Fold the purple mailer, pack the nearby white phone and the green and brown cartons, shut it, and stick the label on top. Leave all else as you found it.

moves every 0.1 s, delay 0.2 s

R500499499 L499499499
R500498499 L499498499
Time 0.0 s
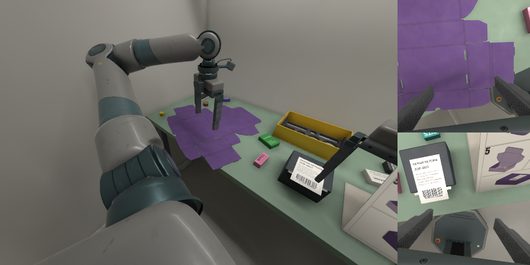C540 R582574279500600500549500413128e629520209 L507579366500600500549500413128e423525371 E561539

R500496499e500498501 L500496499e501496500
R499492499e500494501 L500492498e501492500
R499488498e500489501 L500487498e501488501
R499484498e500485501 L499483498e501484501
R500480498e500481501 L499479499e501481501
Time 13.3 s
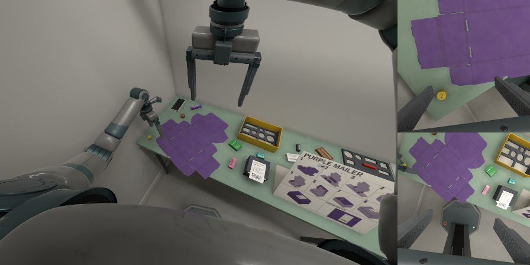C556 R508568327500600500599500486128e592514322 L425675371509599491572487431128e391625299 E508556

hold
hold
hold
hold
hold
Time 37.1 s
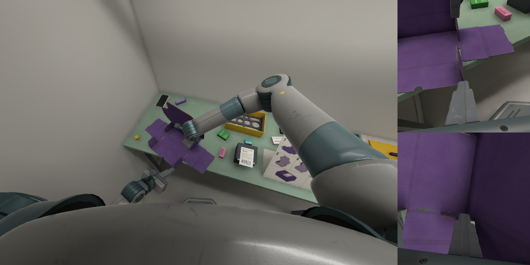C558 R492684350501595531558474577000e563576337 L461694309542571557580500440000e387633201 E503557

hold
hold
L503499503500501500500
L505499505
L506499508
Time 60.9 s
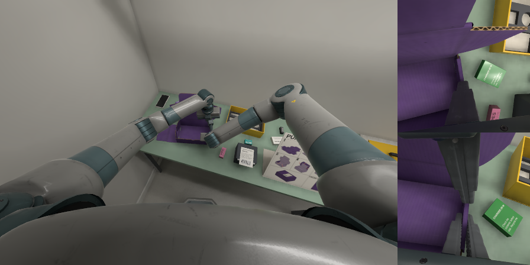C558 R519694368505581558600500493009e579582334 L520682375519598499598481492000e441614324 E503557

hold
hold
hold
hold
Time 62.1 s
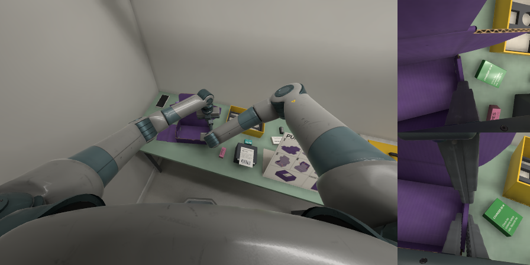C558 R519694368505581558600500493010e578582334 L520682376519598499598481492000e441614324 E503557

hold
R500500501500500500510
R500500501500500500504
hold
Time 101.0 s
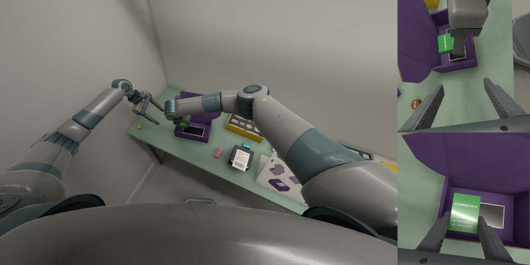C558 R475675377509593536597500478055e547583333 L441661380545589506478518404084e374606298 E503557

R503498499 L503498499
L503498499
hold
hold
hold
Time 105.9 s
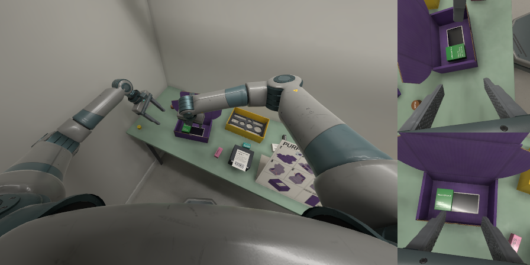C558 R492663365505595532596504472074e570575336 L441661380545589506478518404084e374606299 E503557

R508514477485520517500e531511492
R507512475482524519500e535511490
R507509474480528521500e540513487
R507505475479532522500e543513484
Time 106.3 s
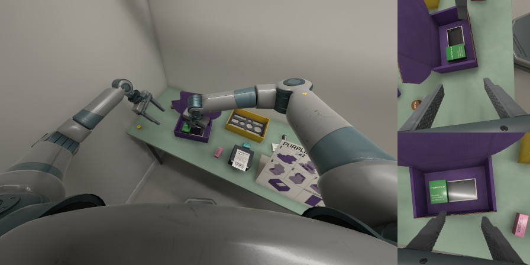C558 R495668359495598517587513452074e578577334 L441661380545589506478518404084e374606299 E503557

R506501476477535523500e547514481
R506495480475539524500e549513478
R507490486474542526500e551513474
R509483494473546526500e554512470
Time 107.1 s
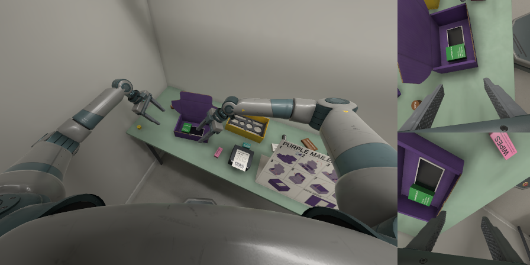C558 R499664349442581492506495400074e610585320 L441661380545589506478518404084e373606299 E503557

R550463540469556529500e553504451
R563463546469557529500e552499449
R577465550470557530500e549496447
R591467552471557530500e546493445
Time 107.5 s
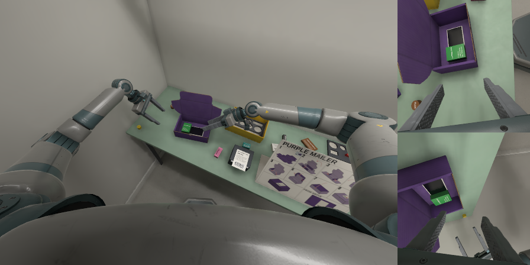C558 R512653360420559512455454423074e628586306 L441660380545589506478518404084e373606299 E503557

R605470550473557530500
R617474545475557530500
R627477538477557530500
R634479529480556529500
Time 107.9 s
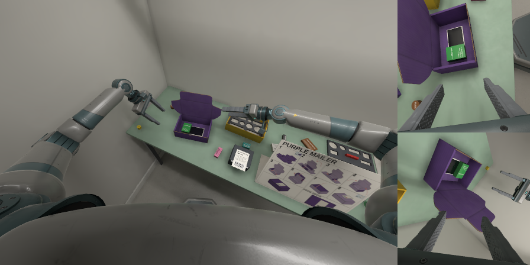C558 R542642378423541549445419482074e645583288 L441661380545589506478518404084e373606299 E503557

R638482518483554528500
R640484507486552527500
R638485496488550525500e521473453
R634486485491548523500e518470456
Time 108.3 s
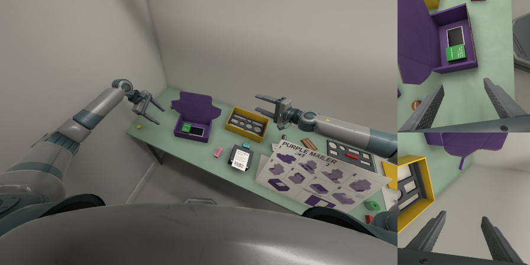C558 R587636388453536581480407530074e657577268 L441661380545589506478518404084e373606299 E503557

R627486476493546521500e514471461
R618487469496543519500e511472464
R608486464497540517500e509473466
R597486461499537515500
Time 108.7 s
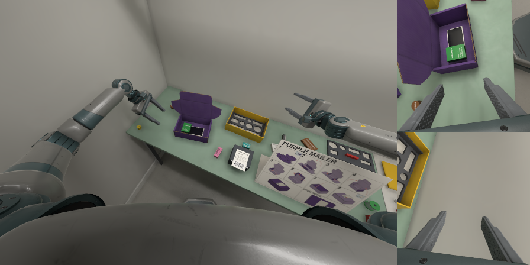C558 R632631384492538592526412539074e663567252 L441660380545589506478518404084e373606299 E503557

R585486460499533513500
R573487461500529510500
R561488463501525508500
R549489467501521507500
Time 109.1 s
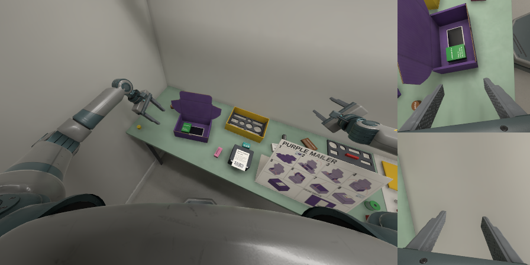C558 R665626372524542588555420523074e666558241 L441660380545589506478518404084e373606299 E503557

R538491473501517505500
R528492479501512504500
R517495486500508502500
hold
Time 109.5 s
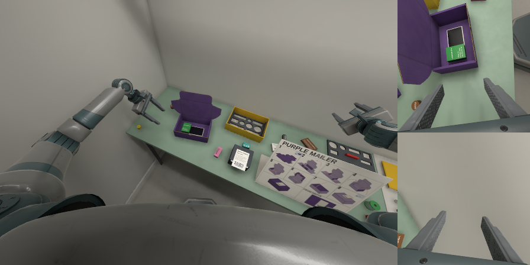C558 R682623361540543581565424508074e667552234 L441660380545589506478518404084e373606299 E503557

hold
hold
hold
hold
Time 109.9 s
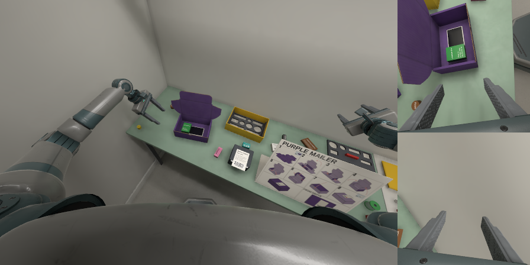C558 R685623359544544578566425505074e667550233 L441660380545589506478518404084e373606299 E503557

hold
R498498499
R497498499
hold
R498498499
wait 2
R500517495496500506500
R500535492491500512500
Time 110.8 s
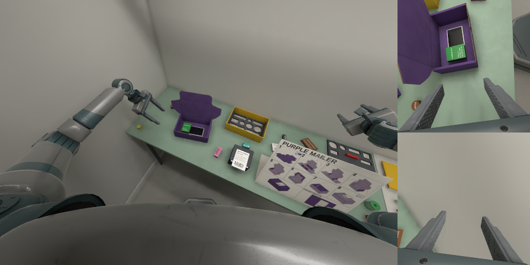C558 R685622359544544578566425505074e667550233 L441660380545589506478518404084e373606299 E503557

R501549490487499516500
R500553490486499518500
R501554489486499518500
R500553489486499518500
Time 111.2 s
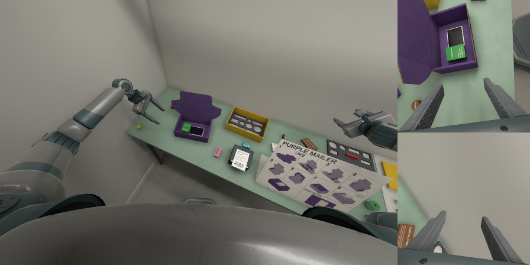C558 R685632357539555574574433511074e667552234 L441660380545589506478518404084e373606299 E503557

R500550489486499517500
R500547490487500516500
R499545491487500516500
R499545491488500516500
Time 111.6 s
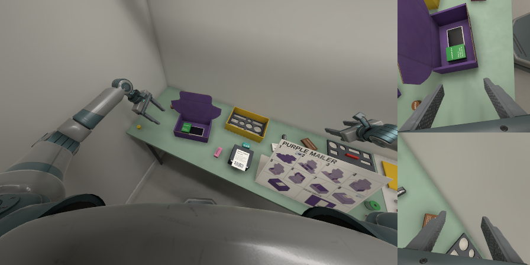C558 R686650354524573564585452522074e666556238 L441660380545589506478518404084e373606299 E503557

R499545491488499516500
R499548491487499516500
R499551491486499517500
R497553494487499517500
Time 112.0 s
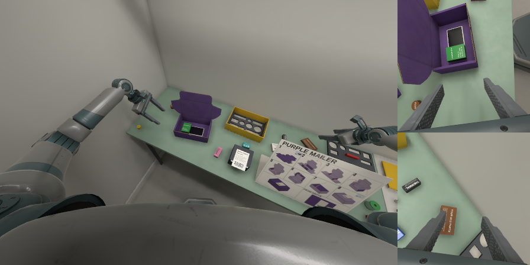C558 R687666351510585553592472527074e665563245 L441660380545589506478518404084e373606299 E503557

R496549496489499515500
R496533498493499510500
hold
hold
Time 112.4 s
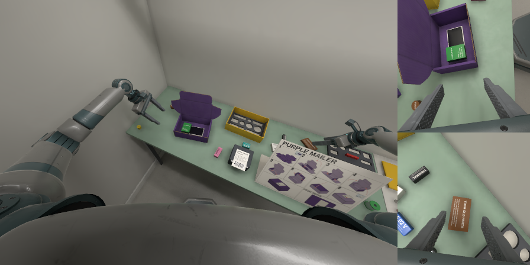C558 R686684349492592539595495531074e660577258 L441660380545589506478518404084e373606299 E503557

hold
hold
hold
hold
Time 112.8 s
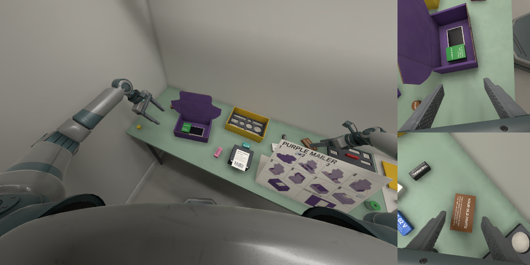C558 R686688349488593536595500532074e657581261 L441660380545589506478518404084e373606299 E503557

hold
R499498500
hold
hold
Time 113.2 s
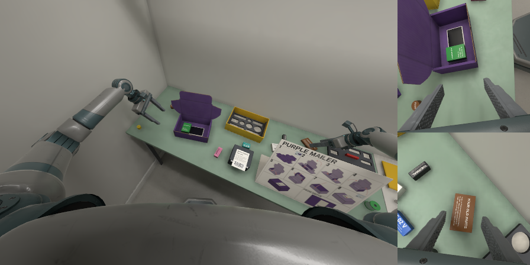C558 R686688349488593536595500531074e657581261 L441660380545589506478518404084e373606299 E503557

hold
R496514506500500500497
R494528511500501500496
R492533513
R495525509500500499497
R497513504
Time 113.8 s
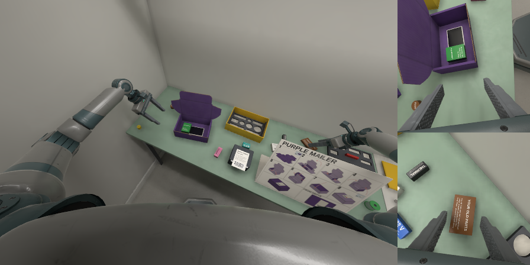C558 R686692351488593536595500531070e655585265 L441660380545589506478518404084e373606299 E503557

R499504500500500499497
hold
hold
hold
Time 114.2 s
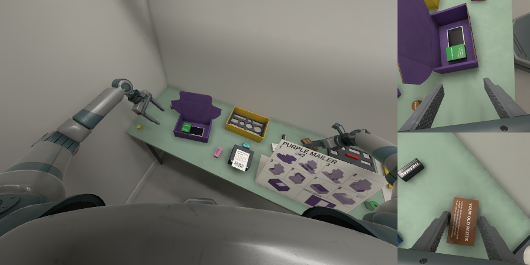C558 R684699353488593536595500531064e651591269 L441660380545589506478518404084e373606299 E503557

R499499499500500500497
R499498499500500500496
R499498499500500500497
hold
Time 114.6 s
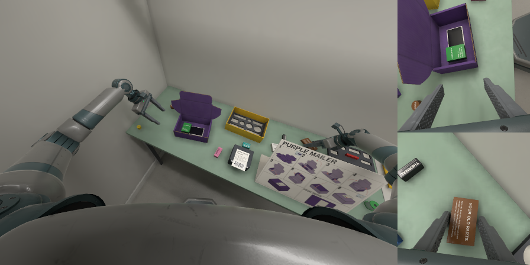C558 R685699353489593536595500531061e650591270 L441660380545589506478518404084e373606299 E503557

R499498499500500500497
hold
R499498499500500500497
hold
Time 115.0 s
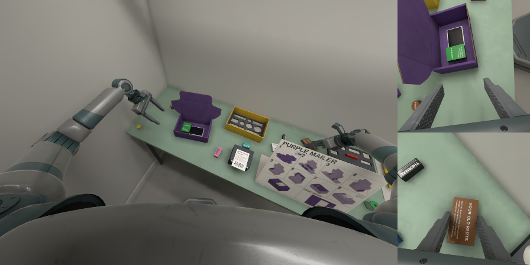C558 R685699353488593536595500531055e650591270 L441660380545589506478518404084e373606299 E503557

R499495499
R498475499
R495454499501499499497
R481444501501494499496
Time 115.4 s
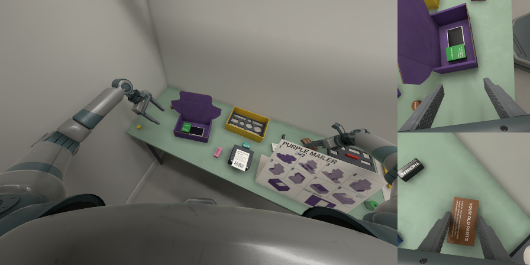C558 R684699353488593535595500531054e650591270 L441660380545589506478518404084e373606299 E503557

R464447502501489500508
R447461505500485500500
R437474507500483500500
R431484508500482500500
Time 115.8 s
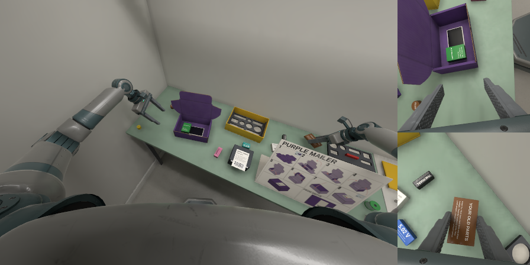C558 R680684354488593536593499536053e658579262 L441660380545589506478518404084e373606299 E503557

R430488508500481501500e499495506
R429489508501481501500e498497510
R429490507501481500500
R429490508501481500500
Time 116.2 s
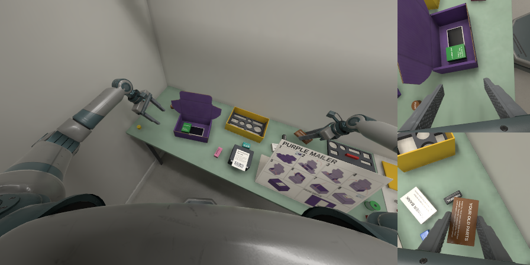C558 R659677356481593532584498554053e660574259 L441660380545589506478518404084e373606299 E503557

R429490508500482500500
R429490508500482500500
R429490508500482500500
R430490508501481500500
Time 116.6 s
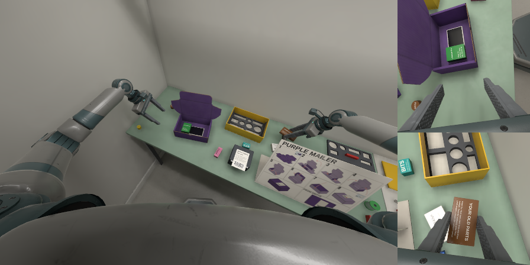C558 R635674359475593528571498571053e659575263 L441660380545589506478518404084e373606299 E503557

R429490508501481500500e486508530
R429491507500481500500
R429492508500482500500
R429495507500482500500
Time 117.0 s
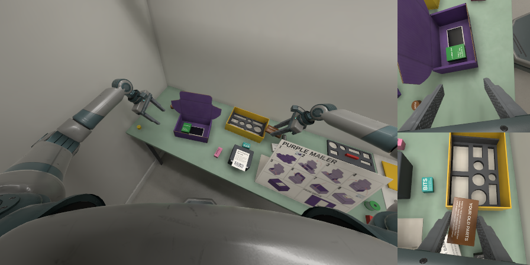C558 R612672362470593523554497584053e655577271 L441660380545589506478518404084e373606299 E503557

R430497507501482500500
R430499507501484500500
R430501508501487500500e469514540
R429502508500491500500
